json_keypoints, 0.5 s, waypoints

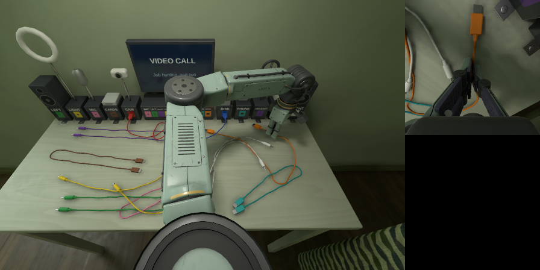R 706 -291 33, 0 1 -100, 71 -71 -1, 2. Base. Head 0 50. Camera 233 0 574, 65 0 -76, 0 -100 0
{"arm": {"points": [706.6, -291.8, 153.3, 698.4, -283.3, 33.4, 713.7, -298.7, 33.2]}, "base": [0.0, 0.0, 0.000], "head": [0.002, 0.868]}

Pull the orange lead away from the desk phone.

{"arm": {"points": [658.8, -364.7, 149.2, 652.9, -357.0, 29.1, 665.0, -372.9, 29.2]}, "base": [-0.1, 0.1, 0.000]}
